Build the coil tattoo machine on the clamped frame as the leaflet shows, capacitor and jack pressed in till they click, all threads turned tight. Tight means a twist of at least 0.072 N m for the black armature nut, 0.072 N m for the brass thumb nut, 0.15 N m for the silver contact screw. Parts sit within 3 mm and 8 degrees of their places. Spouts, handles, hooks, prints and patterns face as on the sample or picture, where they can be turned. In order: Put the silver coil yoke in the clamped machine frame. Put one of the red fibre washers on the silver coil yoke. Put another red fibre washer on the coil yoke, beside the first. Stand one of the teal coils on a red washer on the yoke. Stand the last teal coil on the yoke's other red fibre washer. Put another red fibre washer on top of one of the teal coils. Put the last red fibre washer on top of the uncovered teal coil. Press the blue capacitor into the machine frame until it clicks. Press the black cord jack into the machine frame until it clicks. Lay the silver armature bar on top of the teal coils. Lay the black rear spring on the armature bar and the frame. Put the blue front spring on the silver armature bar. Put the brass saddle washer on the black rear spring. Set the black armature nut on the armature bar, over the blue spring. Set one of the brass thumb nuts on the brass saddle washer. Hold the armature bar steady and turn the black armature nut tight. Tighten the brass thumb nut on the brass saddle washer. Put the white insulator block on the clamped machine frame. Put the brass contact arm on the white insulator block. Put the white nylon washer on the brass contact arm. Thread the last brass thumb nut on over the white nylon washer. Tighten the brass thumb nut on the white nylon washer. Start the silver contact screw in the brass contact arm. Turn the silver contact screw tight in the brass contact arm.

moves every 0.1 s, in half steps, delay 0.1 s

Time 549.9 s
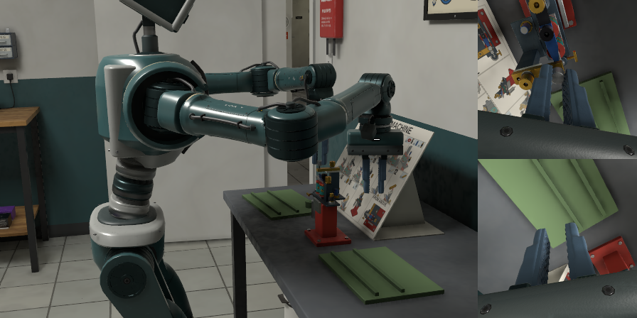C512 R570586557501600500401501514018e521544501 L549587620500600503405499531013e516539685

L500502500500500500506
hold
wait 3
L500502500500544500490
L500502500500586502500
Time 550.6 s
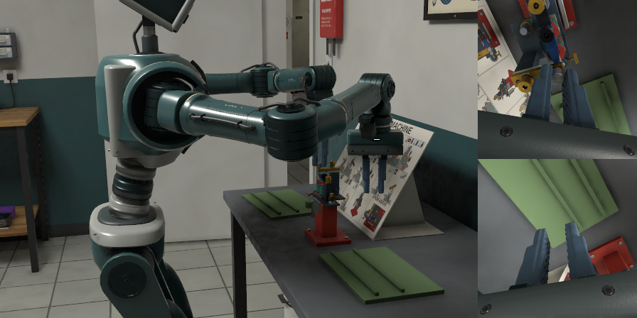C512 R570586557501600500401501514018e521544501 L549587620500600503405499531013e516539686

L500502500500606502500
L500504500502606502500
L500504500502608502500
L500504500501608504500
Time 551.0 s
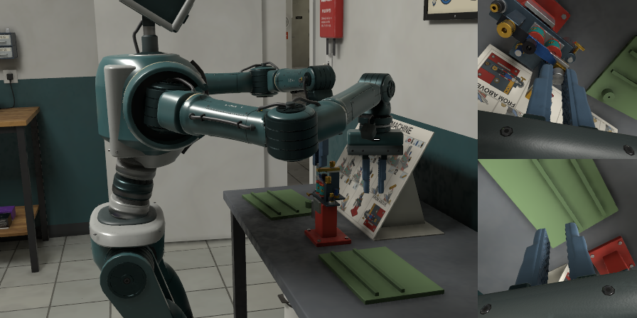C512 R570586557501600500401501514018e521544501 L549587620501600503446498584012e516539686

L500504500501608504500
L500504500501606504500
L500504500501606504500
L500504500502606502500
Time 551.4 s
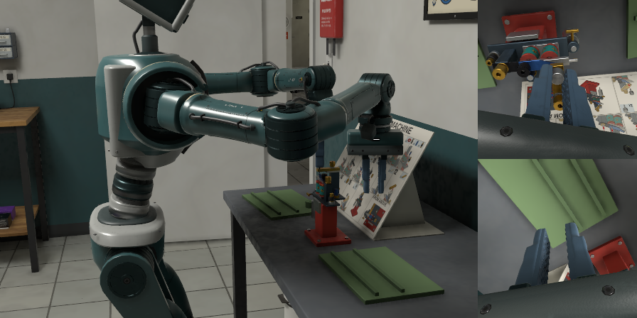C512 R570586557501600500401501514018e521544501 L549587620501600503521497598012e516538686

L500504500502608502500
L500504500499608504500
L500504500501608504500
L500504500502606502500
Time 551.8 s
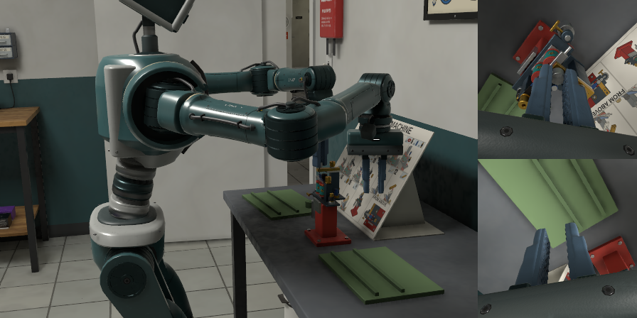C512 R570586557501600500401501514018e521544501 L549587620500600503588498547012e516538686

L500504500500608502500
L500504500499606504500
L500504500501606504500
L500504500501608504500
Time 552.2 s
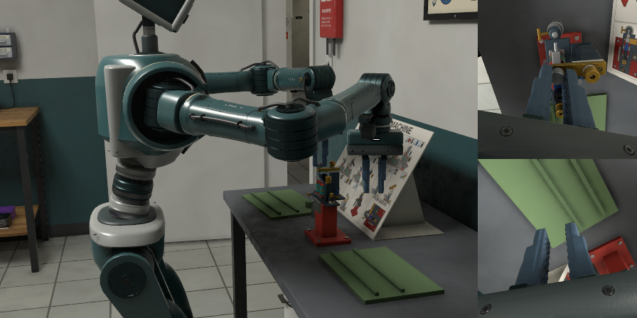C512 R570586557501600500401501514018e521544501 L549587620501600503598500481012e516538686

L500504500499608504500
L500504500499608504500
L500504500501608504500
L500504500501608504500
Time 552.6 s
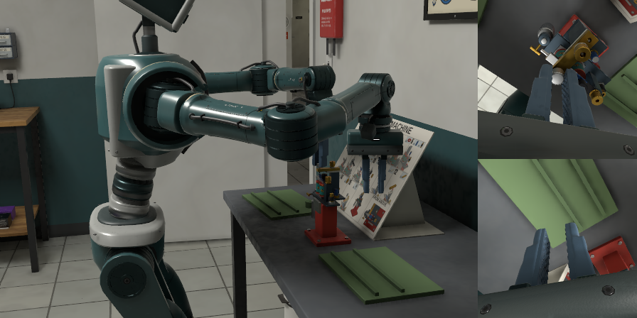C512 R570586557501600500401501514018e521544501 L549587620501600503556502417012e516538686

L500504500501606504500
L500504500502606502500
L500504500502606502500
L500504500501600504500
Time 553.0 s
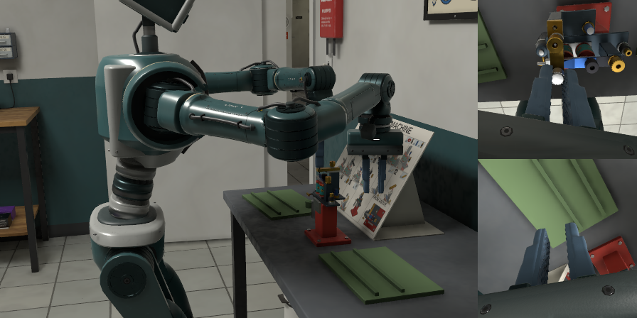C512 R570586557501600500401501514018e521544501 L549587620501600503482503402012e516537686

L500504500502564502500
hold
L500504498500504500500
hold
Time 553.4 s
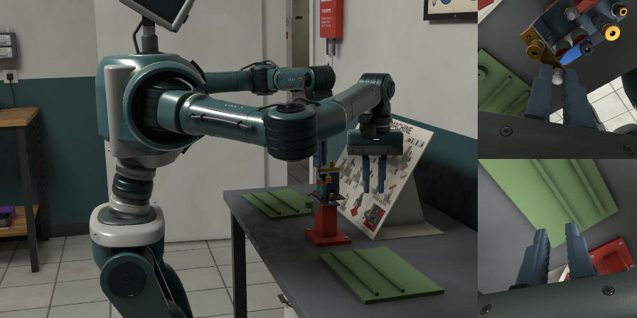C512 R570586557501600500401501514018e521544501 L549587620501600503438503422012e516537686

L500504500500500500510
L500502500500498500506
L500502500500490500500
L500498500500454500500
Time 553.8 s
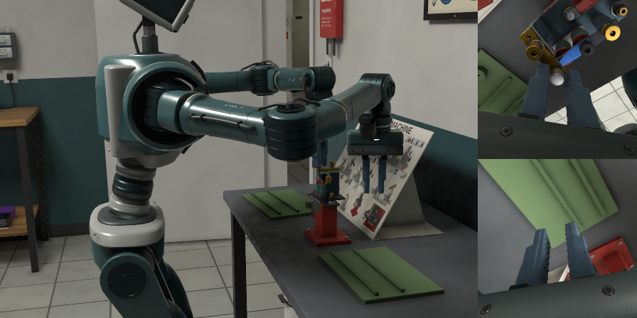C512 R570586557501600500401501514018e521544501 L549588620501600503440503420018e516538686

L500498500500414498500
L500500500501392496500
L500500500501386496500
L500500500498386498500
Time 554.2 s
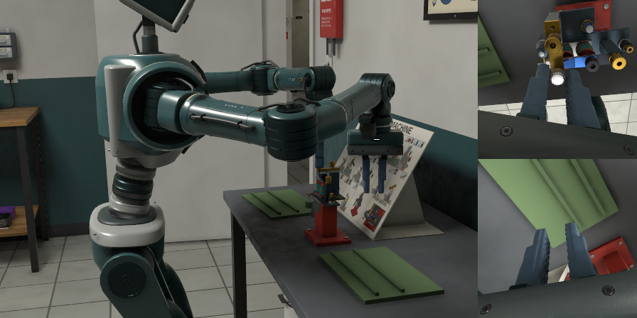C512 R570586557501600500401501514018e521544501 L549587620501600503506503400018e516537686

L502500500498386498500
L502500500500388498500
L500500500500388498500
L498500500501386496500
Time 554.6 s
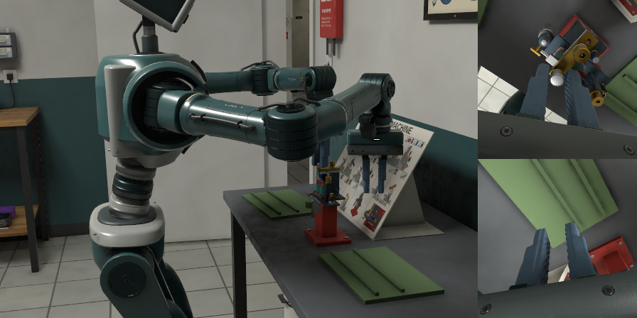C512 R570586557501600500401501514018e521544501 L549587620500600503570502429018e516538686

L500500500501386496500
L500500500500388498500
L500500500498388498500
L500500500499386496500
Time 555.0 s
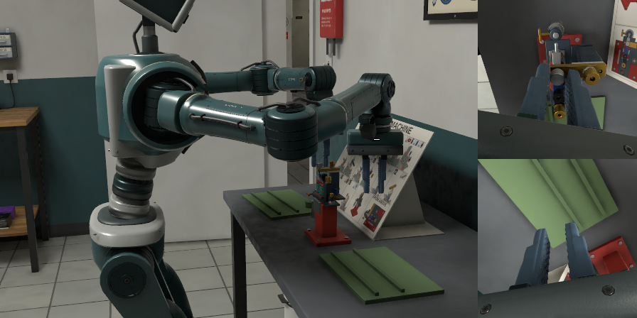C512 R570586557501600500401501514018e521544501 L549587620500600503600500503018e516538686

L500500500501386496500
L500500500500388498500
L500500500500388498500
L500500500500386498500
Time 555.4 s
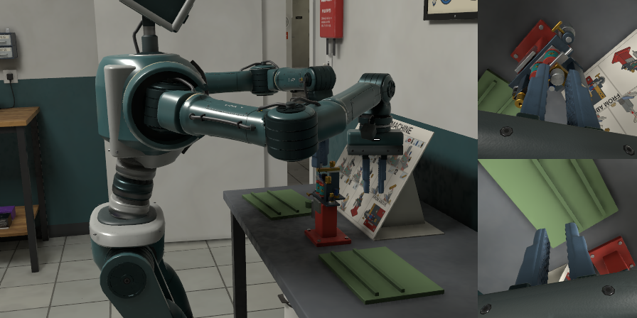C512 R570586557501600500401501514018e521544501 L549587620500600503566498575018e516538686

L500500500501386496500
L500500500501386496500
L500500500501388496500
L500500500498386498500
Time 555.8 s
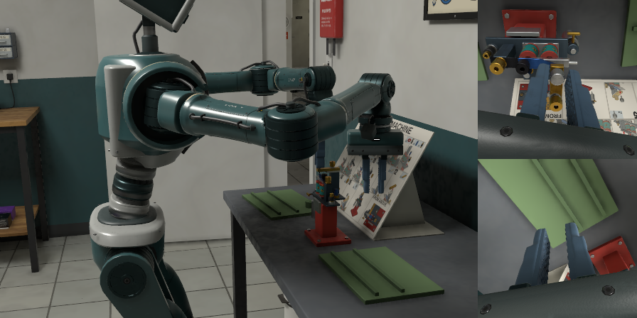C512 R570586557501600500401501514018e521544501 L549587620501600503489497599018e516538686

L500500500498386498500
L500500500500386498500
L500500500500388498500e502506498
L500500500501386496500
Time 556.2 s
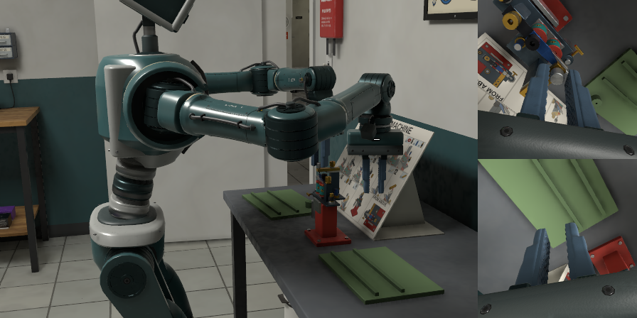C512 R570586557501600500401501514018e521544501 L549587620500600503420498559018e516538686

L500500500500394498500
L500500500500432498500
hold
L500500500500496500500
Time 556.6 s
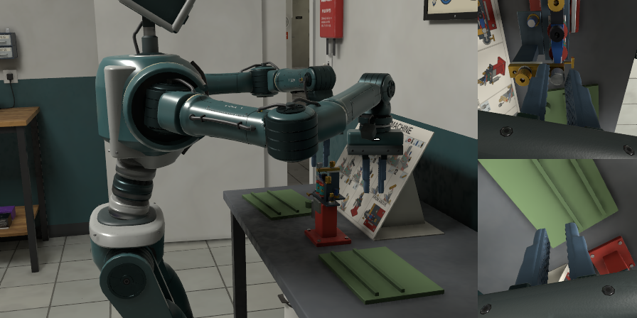C512 R570586557501600500401501514018e521544501 L549587620501600503400501502018e516539686

hold
L500500500500500500482
L500500502496500501500
L500498502494508501500
L500498502496546501500
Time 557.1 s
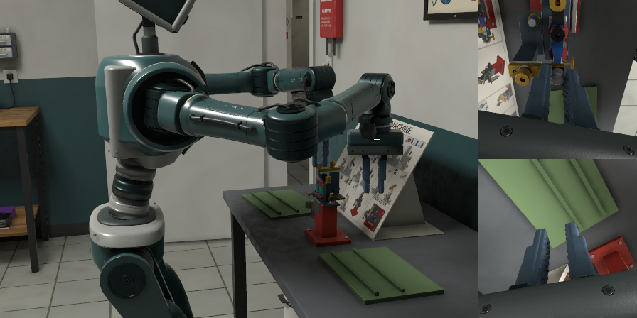C512 R570586557501600500401501514018e521544501 L549587620500600502400500502013e516539686

L500498502498588500500
L500498502500610500500
L500498502500614500500
L500498502500614500500
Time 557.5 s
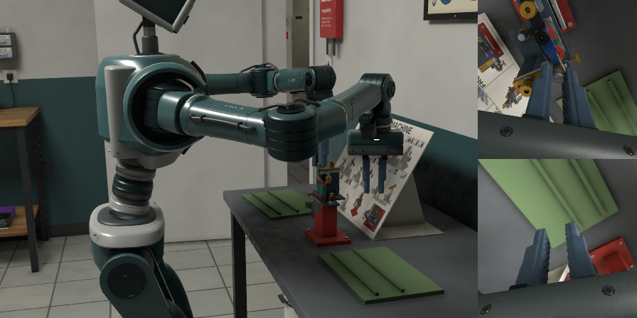C512 R570586557501600500401501514018e521544501 L549587620500600500414500552012e516539687

L500498502498614500500
L500498500498614500500
L500498500498612500500
L500498500500612498500
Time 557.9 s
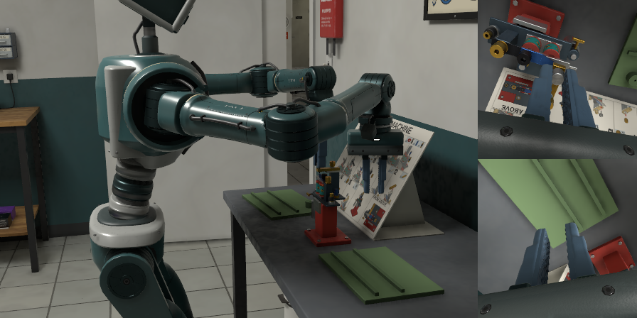C512 R570586557501600500401501514018e521544501 L549587620499600500491500600012e516539687

L500498500498614498500
L500498500498614500500
L500498500498614500500
L500498500500612500500
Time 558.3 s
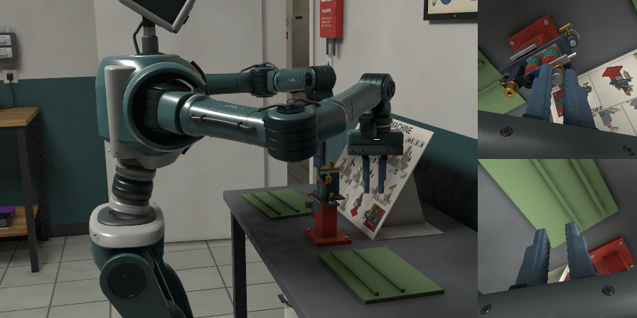C512 R570586557501600500401501514018e521544501 L549587620500600500559500581012e516539687

L500498500498608500500
L500498500498582500500
L500498500498556500500
L500498500500540500500
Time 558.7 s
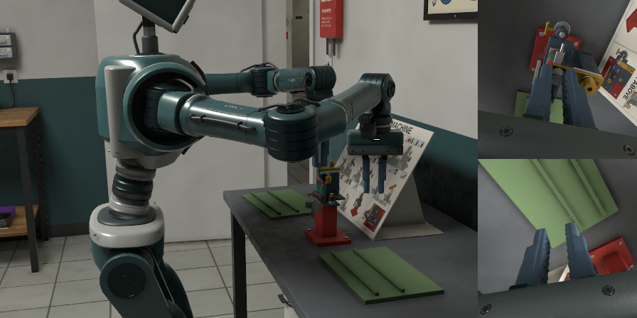C512 R570586557501600500401501514018e521544501 L549587620500600500599500516012e516539687

L500498500500536500500
L500498500500536500500
L500498500500542500500
L500498500500568500500
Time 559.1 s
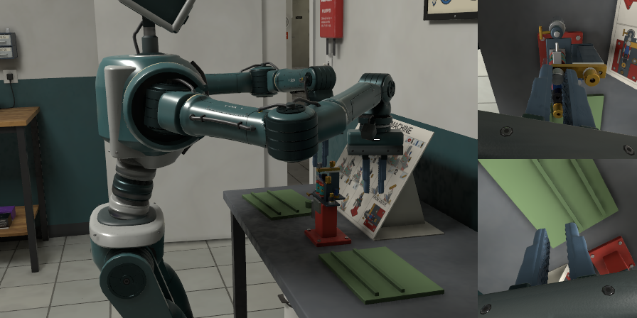C512 R570586557501600500401501514018e521544501 L549587620500600500600500492012e516539687

L500500500498596500500
L500500500498610500500
L500498500498614500500
L500500500500612500500
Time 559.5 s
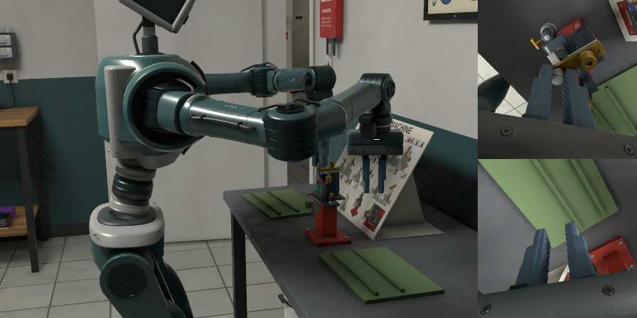C512 R570586557501600500401501514018e521544501 L549587620500600500569500428012e516539687

L500500500500614500500
L500500500498614500500
L500500500498614500500
L500498500498614500500
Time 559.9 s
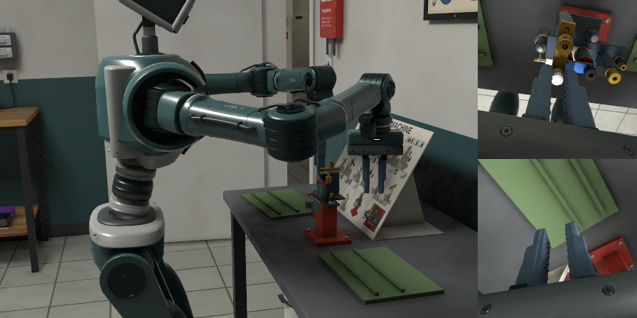C512 R570586557501600500401501514018e521544501 L549587620500600500504500400012e516539687

L500498500500606500500
L500498500500566500500
L500498500498526500500
hold
